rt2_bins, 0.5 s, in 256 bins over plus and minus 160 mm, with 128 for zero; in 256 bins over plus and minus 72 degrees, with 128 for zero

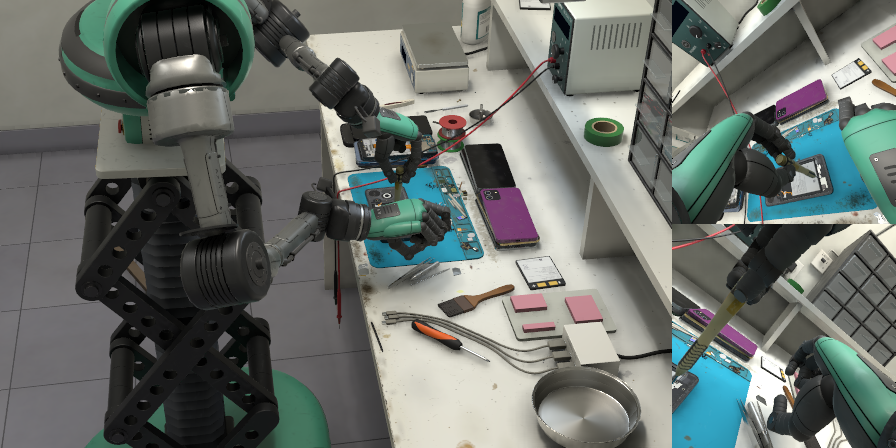R 399 -95 817, 62 1 -79, 79 2 62, 16, tips 17 25 106, 17 68 107, 6 44 74, -10 41 66, -21 39 60. L 353 4 895, 2 4 -100, -96 -26 -3, 5, tips 15 -38 123, 23 -57 125, 6 -58 124, -10 -43 56, -22 -42 51. Base. Camera 75 -1509 1888, 9 81 -58, 99 -12 -1

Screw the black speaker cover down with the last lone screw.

0 128 128 128 128 128 128 213 128 128 128 128 128 128 128 128 128 128 128 128 128 128 128 126 129 128 126 122 128 255 128 128 128 128 128 128 128 128 128 128 128 128 128 128 128 128 128 128
